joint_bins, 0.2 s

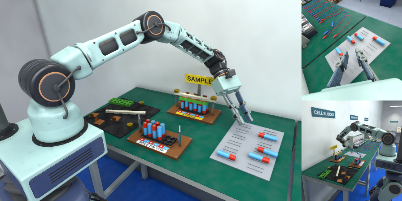R joints 7 71 -18 54 -31 72 -63, 571 -347 866, -35 -65 -67, -88 47 1, 29. Torso joints 354. Base. Camera -180 -523 1300, 68 59 -44, 63 -78 -6

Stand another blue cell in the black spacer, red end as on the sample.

128 121 123 157 105 75 115 53 128 128 128 128
